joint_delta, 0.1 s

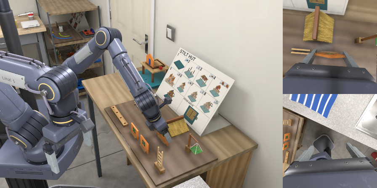R joints 23 -12 2 96 -18 88 9, 290 -404 303, 0 0 -100, -50 -87 0, 110. L joints -29 57 5 82 -55 54 98, 555 -16 52, 35 21 -91, 51 -86 0, 87. Torso joints 574. Base. Camera 511 -907 827, -5 84 -54, 100 6 0

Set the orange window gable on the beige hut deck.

L499495502499503505496490 B500500500
